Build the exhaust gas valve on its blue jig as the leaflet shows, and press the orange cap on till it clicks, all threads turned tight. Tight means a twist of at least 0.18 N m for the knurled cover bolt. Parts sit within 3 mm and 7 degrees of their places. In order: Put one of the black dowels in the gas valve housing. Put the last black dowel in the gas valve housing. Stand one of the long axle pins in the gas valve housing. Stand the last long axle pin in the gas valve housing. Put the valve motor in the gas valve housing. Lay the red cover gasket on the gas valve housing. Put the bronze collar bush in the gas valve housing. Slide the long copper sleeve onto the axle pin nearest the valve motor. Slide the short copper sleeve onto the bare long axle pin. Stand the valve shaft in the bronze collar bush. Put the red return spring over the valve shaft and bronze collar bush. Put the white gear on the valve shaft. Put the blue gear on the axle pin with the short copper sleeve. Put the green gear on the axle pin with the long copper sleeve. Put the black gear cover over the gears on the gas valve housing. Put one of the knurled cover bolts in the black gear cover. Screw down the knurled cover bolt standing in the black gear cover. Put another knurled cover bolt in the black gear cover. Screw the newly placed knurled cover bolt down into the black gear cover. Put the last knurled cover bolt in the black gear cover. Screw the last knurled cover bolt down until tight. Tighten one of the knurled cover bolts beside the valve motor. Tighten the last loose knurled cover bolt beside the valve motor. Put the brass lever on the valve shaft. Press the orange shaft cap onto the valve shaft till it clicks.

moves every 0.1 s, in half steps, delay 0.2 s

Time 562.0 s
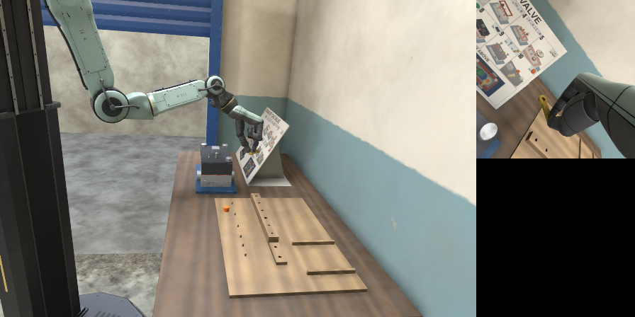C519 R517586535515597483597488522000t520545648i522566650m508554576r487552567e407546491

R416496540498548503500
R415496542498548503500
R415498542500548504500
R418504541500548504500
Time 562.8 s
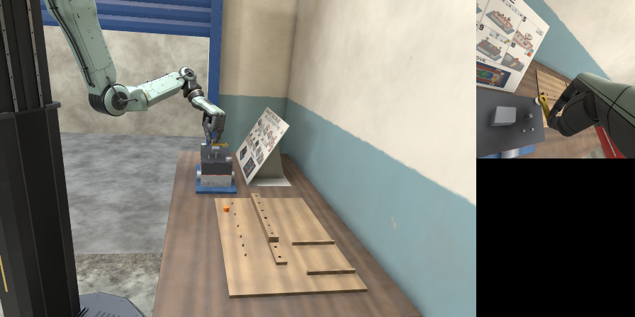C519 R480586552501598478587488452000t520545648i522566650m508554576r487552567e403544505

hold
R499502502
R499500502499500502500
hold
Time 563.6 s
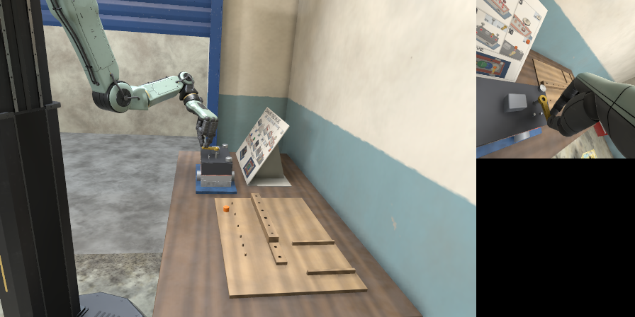C519 R474591555496597477581490443000t520545648i522566650m508554576r487552567e404543509

R498508499503506495500
R499508502501506494500
R499508502501506494500
R500510500502506497500
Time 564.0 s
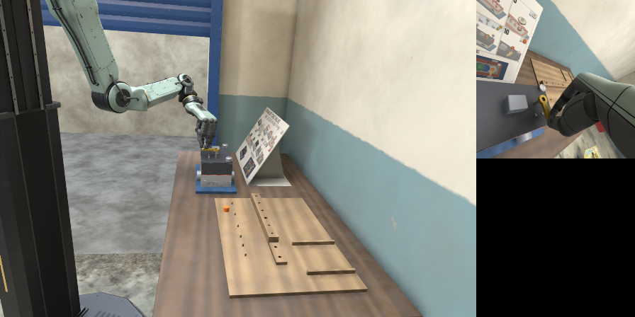C519 R474592555499598480578488439000t520545648i522566650m508554576r487552567e404543509

R500514500t504510497
R500516500501500498500
R500514500
hold
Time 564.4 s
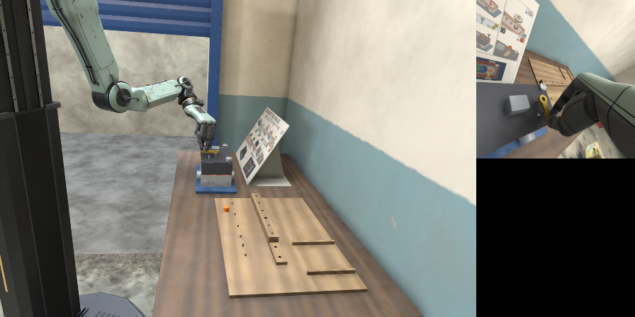C519 R474595556501598480575486436000t520544648i522566650m508554576r487552567e404543510

R500502500
hold
hold
hold
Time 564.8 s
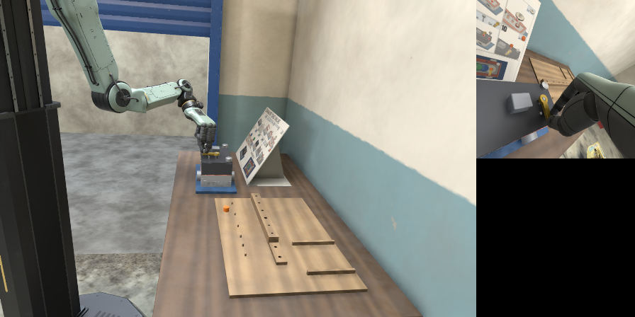C519 R474597556502598481575486436000t521544648i522566650m508554576r487552567e403543509

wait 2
R499500497500498500500
R499502497500496500500
R501506498500494500500
R501510498
R501512498500498500500
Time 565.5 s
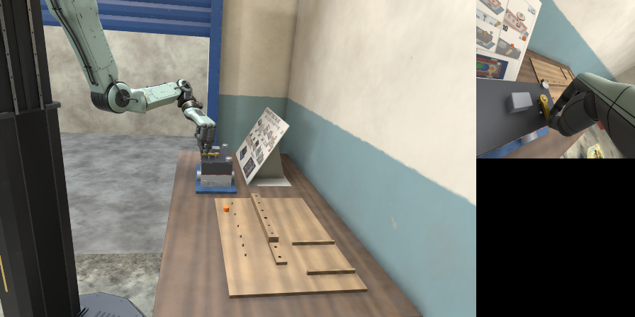C519 R474597555502598481576486437000t521544648i522566650m508554576r487552567e403543509

R500510500
R500506500
Rt502510497i502490496
hold
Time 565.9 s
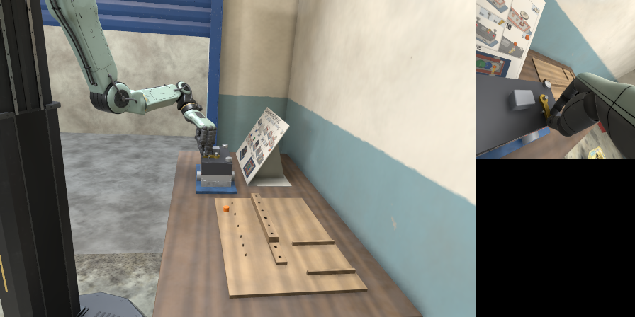C519 R475600555502598481578486439000t521544648i522566650m508554576r487552567e403543508

hold
hold
Rt501507498i501493497
Rt500502499i500498499
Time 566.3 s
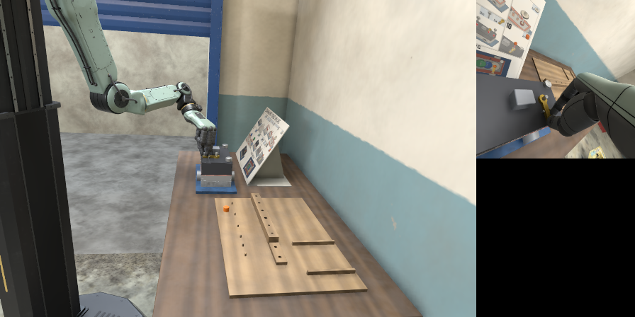C519 R475600555503598481578486439000t520544648i522566650m508554576r487552567e403543508

Rt500499500i500501500
hold
Rt501499500i500501500
Rt501499500
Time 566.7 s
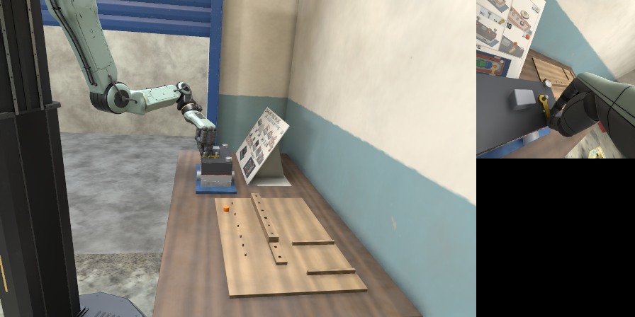C519 R475600555503598481578486439000t520543648i522567650m508554576r487552567e403543508

Rt501496500i500503500
Rt500495500i499506500m500500502r500498504
Rt499496500m500500505r500499506
Ri499504500m500499505r500499506
Rm500500506r500499507
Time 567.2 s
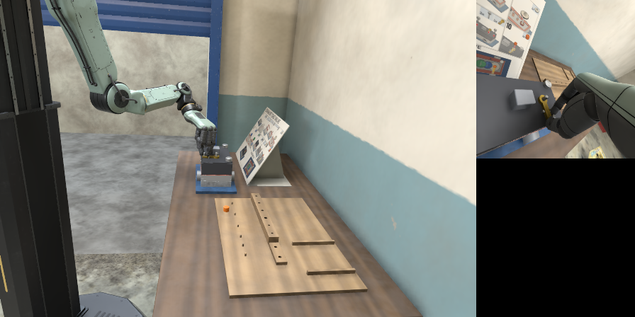C519 R475600555503598481578486439004t521540648i522571650m508554577r487551568e403543508

Rm500498506
R500496500r500498505
R499476497m500499504
R501458494500498500500
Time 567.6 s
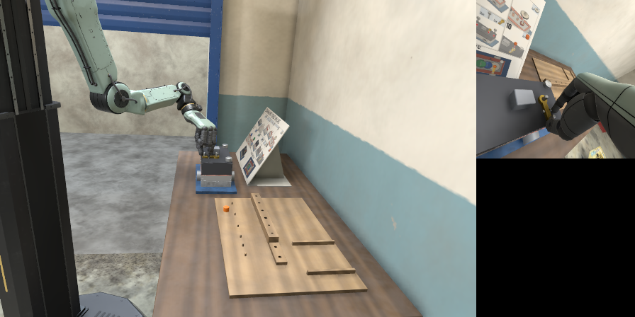C519 R475600555503598481578486439007t520538648i521575650m508553584r487549577e403543508

R509460475502492501500m500501502
R520476452504484500500m500501502
R531502424506474501500
R540526403507468499500
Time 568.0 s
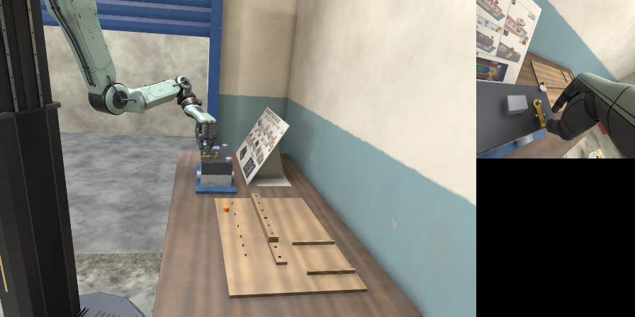C519 R475593553503598481579486441007t520538648i521575650m508552588r487548580e402544505

R541542397507466499500
R539548401507466499500
R536548410507468499500
R534546418507472499500
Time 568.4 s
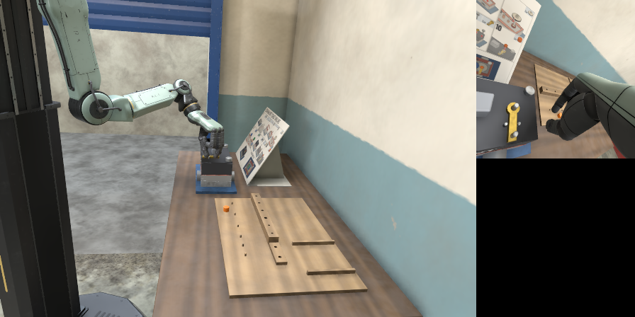C519 R484597534505599488591490459007t520538648i521575650m508552590r487548580e393549487

R532546422507474499500
R531546424504474500500
R531544424504474500500
R531544428504476500500
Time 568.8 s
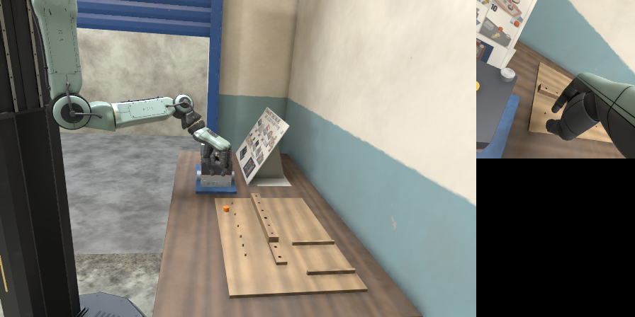C519 R491607516505600494598494480007t520538648i521575650m508552590r487548580e384549477

R530548430504478500500
R527546439504480500500
R518540455502486501500
R512528475502492501500
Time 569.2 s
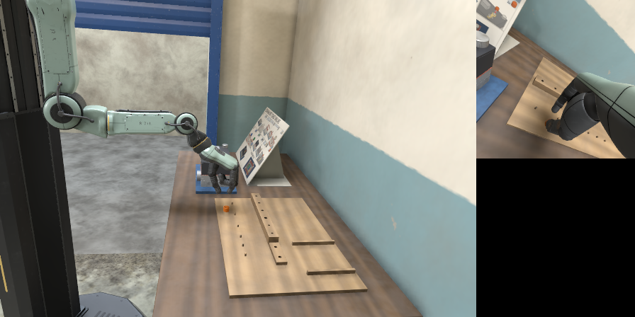C519 R498617500504600499600496499007t520538648i521575650m508552590r487548580e382549477

R505512491
R499504497
hold
hold
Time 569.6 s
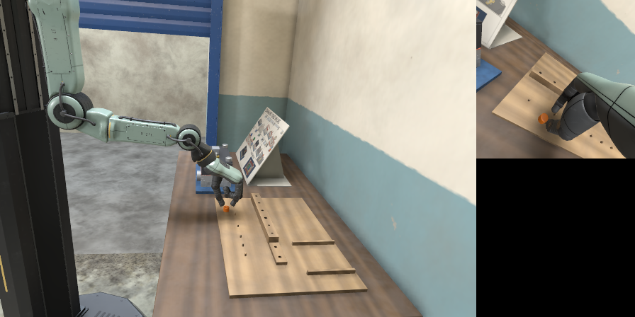C519 R501623494503600501600497506007t520538648i521575650m508552590r487548580e385549478

Rt500496500i499504500
R501502503t500492500i499507500
R498512512
R496522519
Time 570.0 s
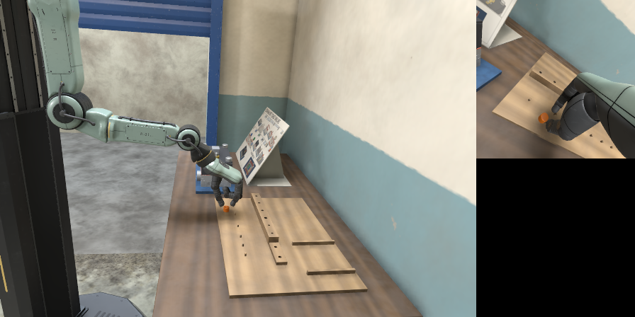C519 R500623494503600501600497506008t520537648i521576650m508552590r487548580e385549478

R497524514498500499500
R499518506
R500510500
hold
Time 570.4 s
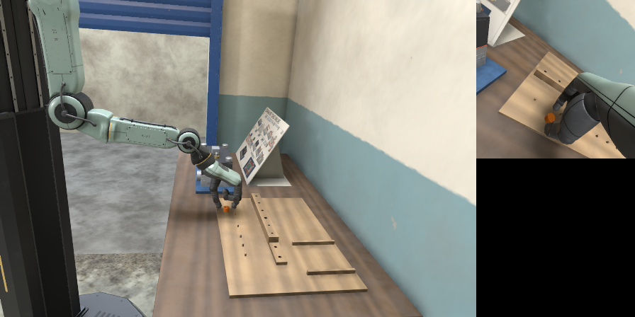C519 R500627497504600500600496506018t520530648i520582650m508553590r487548580e386549478

hold
hold
Rt500503500i500497500
Rt500504500i500496500
Rt500504500i500496500
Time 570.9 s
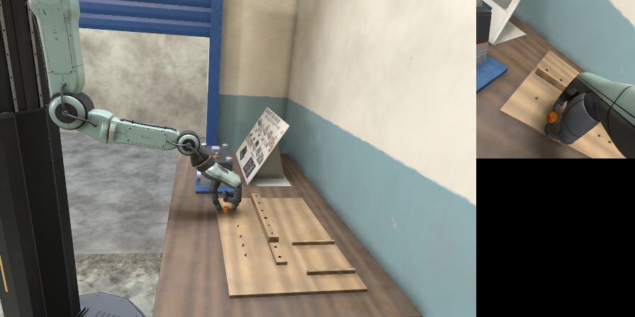C519 R500628497504600500600496506018t520530648i520582650m508553590r487548580e386549478

Rt500503500i501495500
Rt500503500i501495500
Rt500503500i501495500
Rt499503500i500496500
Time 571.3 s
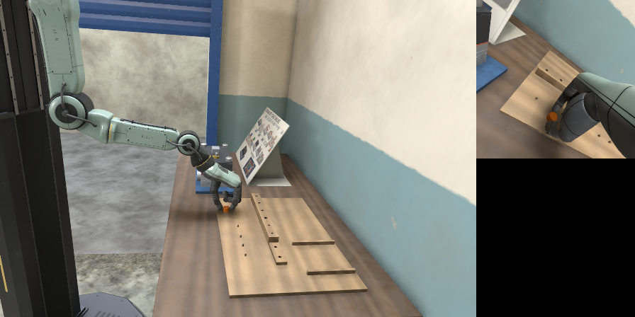C519 R500628497504600500600496506011t520534648i521576650m508552590r487548580e386549478

Rt499503500i500495500
Rt500501499i500498499
Rt501505499i501495498m500500497r500501498
Rt501509498i501492497m500499496r500500496
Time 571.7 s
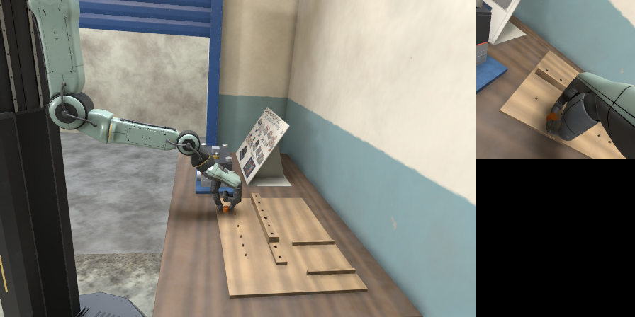C519 R500628497504600500600496506007t519536649i521572651m508552590r487548580e386549478

hold
R500492500t501509498i501492498m500500496r500500496
R500474500m500500496r500500497
R497452514500494500500m500500496r500500497
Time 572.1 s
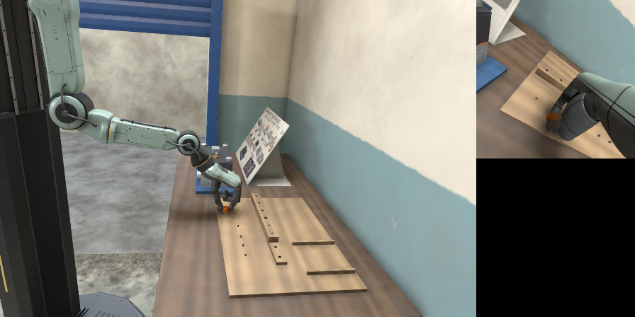C519 R500628497504600500600496506005t519537648i521571650m508552586r487548576e386549478

R491432536500486500500m500500496r500501497
R486424558500478500500
R483428580502468501500m500500496r500501497
R480436594501462503500
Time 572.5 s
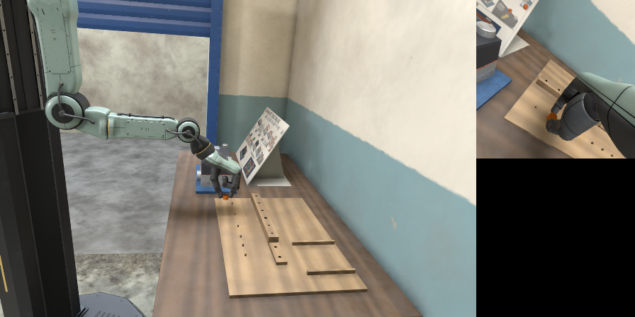C519 R499616502504600500599496513005t519537648i521571650m508552581r487549572e383549478

R478442600501462503500m500501497r500501497
R479446603502460501500
R478450605502458501500
R477454604502458501500m500501499r500502499
